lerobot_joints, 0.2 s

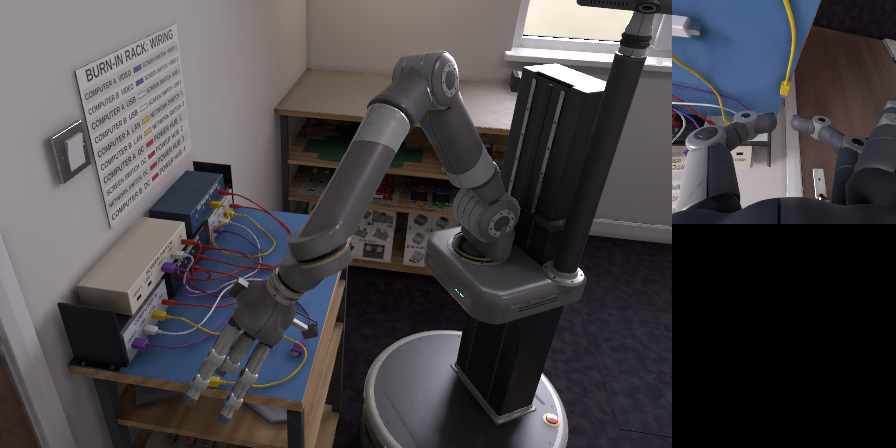R joints 2 28 34 99 -77 54 -13, 719 165 71, 57 -21 -80, 40 91 5, 16, tips 0 -21 158, 30 125 157, 0 19 160, -30 123 158. Torso joints 534. Base. Camera 811 855 756, -34 -78 -52, -92 38 3
{"j1.pos": 2.0, "j2.pos": 28.3, "j3.pos": 33.6, "j4.pos": 98.6, "j5.pos": -77.5, "j6.pos": 53.9, "j7.pos": -13.0, "grip.pos": 11, "thumb_x.pos": 0.0, "thumb_y.pos": -21.0, "thumb_z.pos": 158.4, "index_x.pos": 30.3, "index_y.pos": 124.7, "index_z.pos": 157.0, "middle_x.pos": 0.0, "middle_y.pos": 18.7, "middle_z.pos": 160.3, "ring_x.pos": -30.3, "ring_y.pos": 123.5, "ring_z.pos": 158.2, "t1.pos": 533.7, "forward.pos": 0.0, "left.pos": 0.0, "turn_left.pos": 0.0}

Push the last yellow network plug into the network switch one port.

{"j1.pos": 2.0, "j2.pos": 28.3, "j3.pos": 33.6, "j4.pos": 98.6, "j5.pos": -77.5, "j6.pos": 54.0, "j7.pos": -13.0, "grip.pos": 53, "thumb_x.pos": 0.0, "thumb_y.pos": -61.9, "thumb_z.pos": 179.0, "index_x.pos": 30.3, "index_y.pos": 125.0, "index_z.pos": 156.7, "middle_x.pos": 0.0, "middle_y.pos": 58.8, "middle_z.pos": 180.0, "ring_x.pos": -30.3, "ring_y.pos": 125.1, "ring_z.pos": 157.3, "t1.pos": 533.7, "forward.pos": 0.1, "left.pos": 0.0, "turn_left.pos": 0.0}
